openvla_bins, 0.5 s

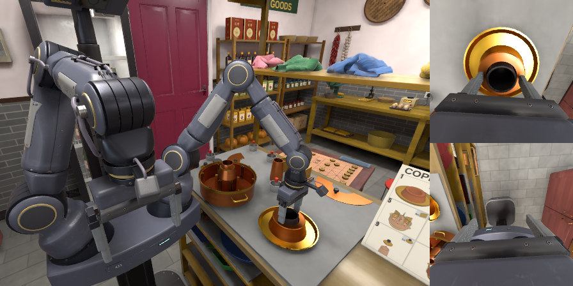R -121 156 361, 1 92 40, -79 24 -56, 110. L 263 250 741, 0 92 40, -80 24 -56, 80. Base. Camera 1458, -1 -92 -40

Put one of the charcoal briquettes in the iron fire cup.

128 128 128 128 128 128 255 118 83 130 128 121 125 161 128 128 128
